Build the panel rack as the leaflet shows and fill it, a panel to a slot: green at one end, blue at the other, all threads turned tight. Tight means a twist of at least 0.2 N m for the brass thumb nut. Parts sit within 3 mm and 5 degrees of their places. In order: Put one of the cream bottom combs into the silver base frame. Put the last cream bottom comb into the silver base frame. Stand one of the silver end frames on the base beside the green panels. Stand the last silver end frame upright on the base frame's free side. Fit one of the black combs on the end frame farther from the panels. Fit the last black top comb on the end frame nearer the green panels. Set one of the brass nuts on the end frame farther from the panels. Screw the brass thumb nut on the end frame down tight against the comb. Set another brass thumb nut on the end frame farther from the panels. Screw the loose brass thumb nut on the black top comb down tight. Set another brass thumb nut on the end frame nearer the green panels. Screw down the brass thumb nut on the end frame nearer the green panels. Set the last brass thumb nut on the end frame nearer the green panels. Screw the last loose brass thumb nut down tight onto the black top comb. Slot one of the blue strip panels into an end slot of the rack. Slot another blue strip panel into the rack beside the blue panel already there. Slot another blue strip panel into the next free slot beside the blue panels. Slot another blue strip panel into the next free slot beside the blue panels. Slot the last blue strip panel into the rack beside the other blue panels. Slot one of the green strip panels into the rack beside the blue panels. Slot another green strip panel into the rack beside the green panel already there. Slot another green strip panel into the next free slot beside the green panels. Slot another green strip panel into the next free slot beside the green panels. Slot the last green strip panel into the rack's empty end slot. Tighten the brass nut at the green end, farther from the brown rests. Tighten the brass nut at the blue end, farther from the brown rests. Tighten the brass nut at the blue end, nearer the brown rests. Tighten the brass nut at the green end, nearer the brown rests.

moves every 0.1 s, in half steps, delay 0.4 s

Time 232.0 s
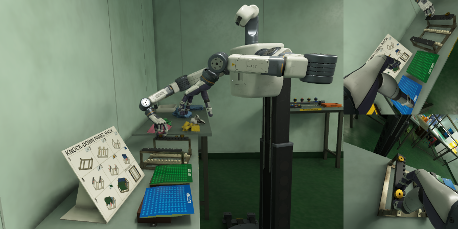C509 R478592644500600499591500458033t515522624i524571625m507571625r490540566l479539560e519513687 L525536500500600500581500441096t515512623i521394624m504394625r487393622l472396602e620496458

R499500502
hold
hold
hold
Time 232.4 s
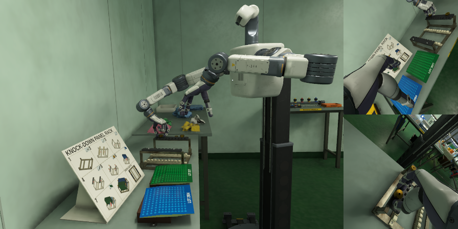C509 R479592644500600501600500497033t515522624i524571625m507571625r490540566l479539560e515512680 L525536500500600500581500441096t515512623i521394624m504394625r487393622l472396602e620497458

hold
R501500498t500504500i500496500m500495500
R501500496
Rt500504500i500496500m500495500
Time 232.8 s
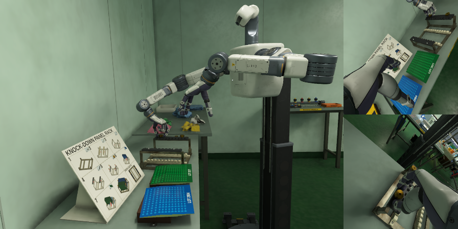C509 R478592644500600501600500497033t515522624i524571625m507571625r490540566l479539560e515512680 L525536500500600500581500441096t515512623i521394624m504394625r487393622l472396602e620497458

R499500497500506500500t500504500i500496500m500496500
R500500500500530500500t500504500i500496500
R500500500500558500500t499500500i500501500m500499500
R501500503500586500500t501516495i499494498m499492496r500500498l500500498e527502557
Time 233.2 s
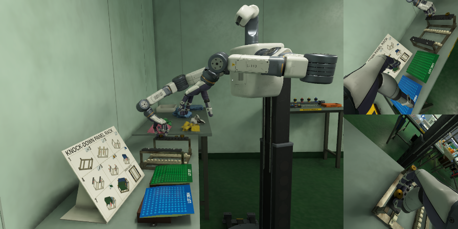C509 R478592643500600501600500497026t515526624i524568625m507566625r490540566l479539560e515512680 L525536501500600500581500441096t515512623i521394624m504394625r487393622l472396602e620497458

R501500503499604502500t504531488i498486495m499485493r500500497l501500497
R501500503497616501500t506539481i497481493m499483491r500500497
R502498501498618499500t507537483i497481493m499486493r500500497l501501497e558492593
R506498502498608499500t510533485i497479492m499491496r500500497
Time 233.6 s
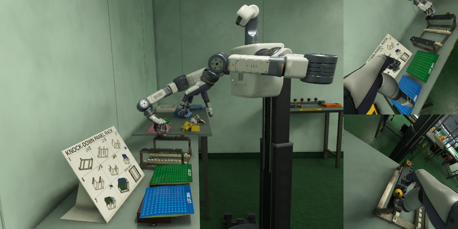C509 R478592643500600501596501471022t514527624i524566625m507563625r490540566l479539560e516512682 L525536500500600501581500441096t515512623i521394624m504394625r487393622l472396602e620497458

R507498500500596500500t513525490i498483495m500495499r500500497l500500498
R512500503500578500500t510515495i499488497m500496500r500500497l500500498
R512500508500564500500t509507498i500495499m500497500l500500498
R513502509500558500500t508503501i500497500m500497501r500501497l500501498e530478537
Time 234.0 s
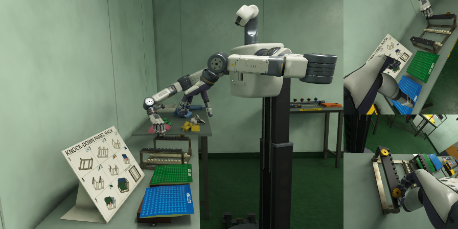C509 R477592643500600501548501412001t507540620i523563624m506551619r490540562l479539556e525512698 L524536500500600500581500441096t515512623i521394624m504394625r487393622l472396602e620497458

R513504509500556500500t508499502i500499501m500498501l500501498
R513504509501554498500t508497502
R514506507501552498500t508496502i500499500r499501499l500501499
R517506504501534498500t508494503i500499500m500497500r499501500l500501501
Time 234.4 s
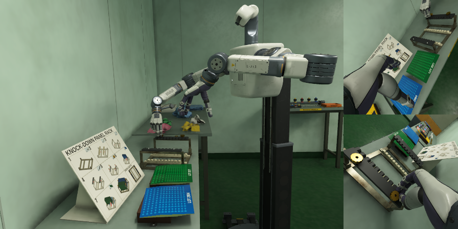C509 R477591642500600500497500400000t507545620i523556623m506555623r490540559l479540553e533510709 L524536500500600501581500441096t515512623i521394624m504394625r487393622l472396602e620497458

Rr500500502l500500502
Rt509493503i501500500m500498500r500500503l501499503
Rr500499503l501499503
Rt509493503r500499503
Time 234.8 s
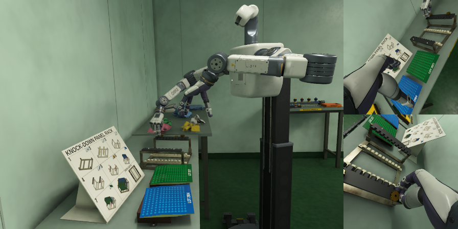C509 R476591643500600500461500408000t507545620i523556625m506556625r490542557l478541552e537505714 L524536500500600501581500441096t515512623i521394624m504394625r487393622l472396602e620496458

R513506502r500499503l500499502
R507506505t509488503i500505500m500507499l500499502
R499506504r500500502
R494506505m500506500
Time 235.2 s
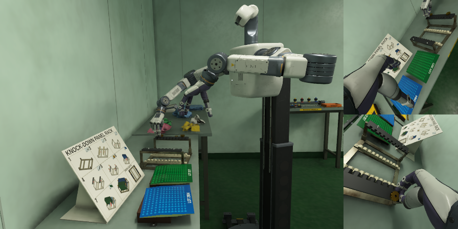C509 R476591643499600500458500409000t506544620i524557625m506555626r490541561l479540555e538505715 L524536500500600500581500441096t515512623i521394624m504394625r487393622l472396602e620496458

R495502504t508489504i500503501r500500502l500500502
R499494502t508491503r500500502
R503486499500500500500t507493502i500501500r500500502
R503480499t506496501
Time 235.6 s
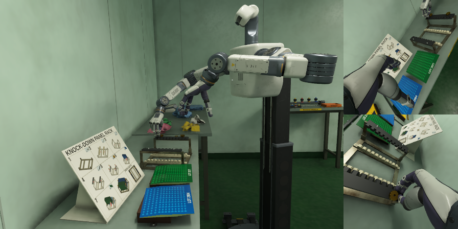C509 R475591644500600500459500409008t509538622i524561625m506561625r490540563l479539557e537505715 L524536500500600500581500441096t515512623i521394624m504394625r487393622l472396602e620496458

R502482501t501500500
Rt498503499
R500498500t497504499
hold
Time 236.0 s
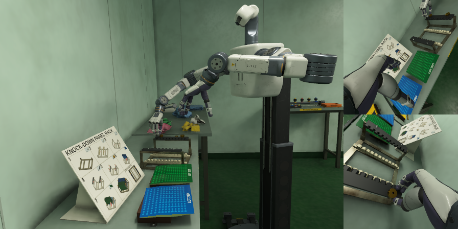C509 R474590644500600500458500409020t517527625i524563625m506562625r490540566l478539559e537505714 L525536501500600500581500441096t515512623i521394624m504394625r487393622l472396602e620496458

hold
R512502501t499494500i500507500m500507500
R523502499t500490500i500510500m500511500
R530504499498500499500t500491500
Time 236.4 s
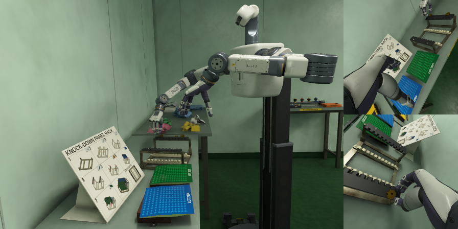C509 R475588644500600500459500409018t516530624i524563625m506562625r490540566l478539559e537504715 L525536500500600500581500441096t515512623i521394624m504394625r487393622l472396602e620496458

R529504500499494497500
R518504502501470498500e495500497
R506502502500440500500
R498500499500414500500
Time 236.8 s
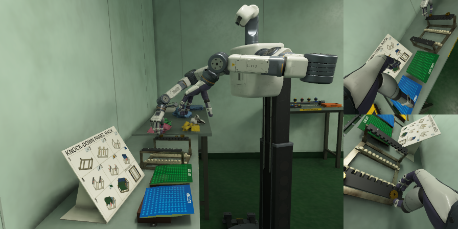C509 R477588644500600500459500409032t515524624i524571625m506571625r490540566l478539559e538504716 L525536500500600500581500441096t515512623i521394624m504394625r487393622l472396602e620496458

R499500497498398499500
R501500498498390499500
R501498498500394500500e442518429
R500498500500430500500
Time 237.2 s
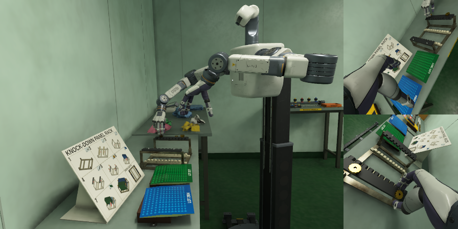C509 R481589644501600501484501401037t515521624i524573625m506573625r490540566l478539559e538504716 L525536500500600500581500441096t515512623i521394624m504394625r487393622l472396602e620497458

R498498499500470500500
hold
R499500502
hold
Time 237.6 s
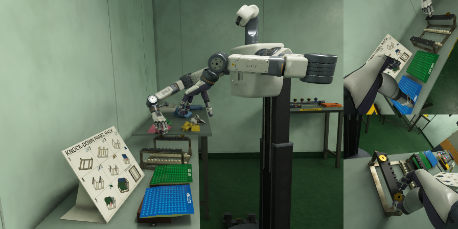C509 R481588644501600500552500415037t515521624i524573625m506573625r490540566l478539559e528510704 L525536500500600500581500441096t515512623i521394624m504394625r487393622l472396602e620497458

R496502499
R489506498502500501500
R488508499
R493512500
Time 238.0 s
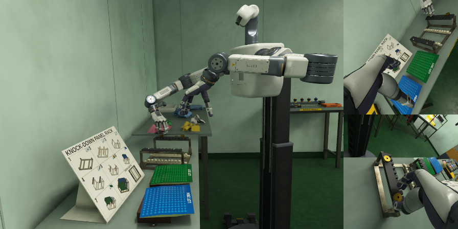C509 R481588644501600500558500418037t515521624i524573625m506573625r490540566l478539559e526510701 L525536501500600500581500441096t515512623i521394624m504394625r487393622l472396602e620496458

R496514502
R500514500
R500510500
hold
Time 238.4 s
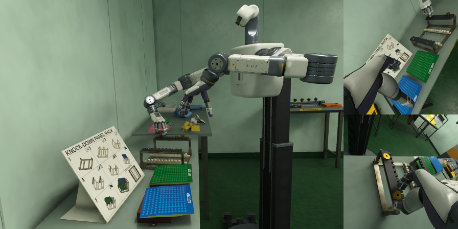C509 R479589644500600501558501418037t515521624i524573625m506573625r490540566l478539559e525511700 L525536500500600500581500441096t515512623i521394624m504394625r487393622l472396602e620496458

hold
hold
R500500500499500502500t500512500i500488500m500488500
hold
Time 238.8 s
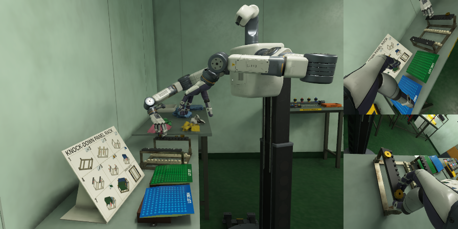C509 R479592644500600501558501418037t515521624i524573625m506573625r490540566l478539559e525512699 L525536500500600500581500441096t515512623i521394624m504394625r487393622l472396602e620496458

Rt500505500i500495500m500495500
Rt501512496i499496498m500496497r500500499
R500500500t503529488i497488495m499489494r500500497l501500498
Rt505541479i497480492m499481491
R501498498i497480492m499481491r500500497l501501497
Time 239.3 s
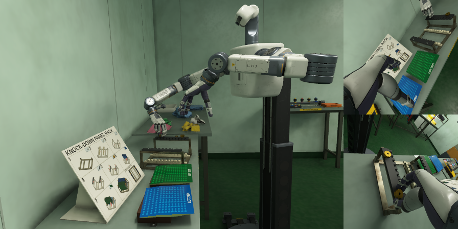C509 R479592644499600501558501418021t515528625i524564626m506565626r490540566l478539559e525512699 L525536500500600500581500441096t515512623i521394624m504394625r487393622l472396602e620496458

R501498498498504499500t505539479i497478491m500479490r500500497
R501498498498522499500r500500497l501500498
R502498501500544500500r500500497l500500498e521490534
R502498501500554500500t507540479i495481492m495479490l500500498
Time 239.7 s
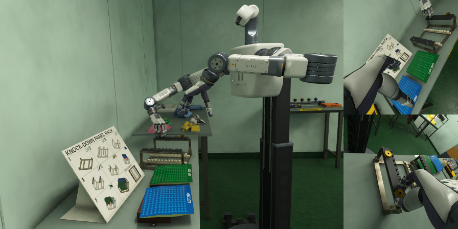C509 R478592644499600501558501418017t515532623i524564625m506564624r490540563l479539557e525512699 L524536500500600500581500441096t515512623i521394624m504394625r487393622l472396602e620496458

R501498503500554500500t509539480i494483493r500501497l500500498
R499498502500536500500t511537482i494484494m495479490l500501498
Rt511535484m499480491l500501498
R498498499t509535483i497481493r499501498
